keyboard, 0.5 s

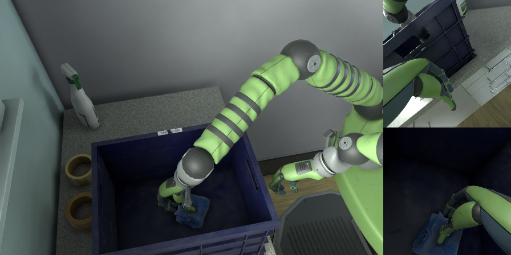R -49 941 432, 26 96 -7, -93 26 24, 49, tips 15 8 146, 23 72 143, 6 73 144. L 263 891 464, 0 100 0, 100 0 1, 21, tips 15 -23 147, 23 -59 144, 6 -59 143. Camera 1885, -2 79 62, 100 3 0

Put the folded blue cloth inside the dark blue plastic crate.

R> a21 r23 w5 k1 l4 thumb 1 1 0 L> x1
